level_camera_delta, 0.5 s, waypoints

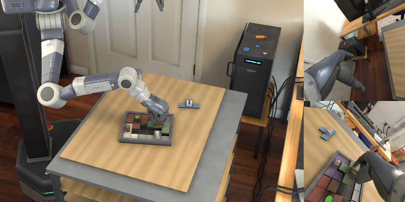R 24 1066 1228, 1 100 0, 99 -1 -11, 8, tips 15 30 125, 15 63 126, 7 45 63, -10 42 56, -22 42 51. L -16 836 1749, 0 100 0, -99 0 -17, 96, tips 15 12 123, 21 -106 124, 4 -106 125, -13 -107 122, -28 -104 102. Base. Camera 1130, 0 62 79, 100 0 0

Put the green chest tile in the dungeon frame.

R500506501501499502492t501509498i501491498m500500500r500499500l501499500 L500500500500500500500 B500500500
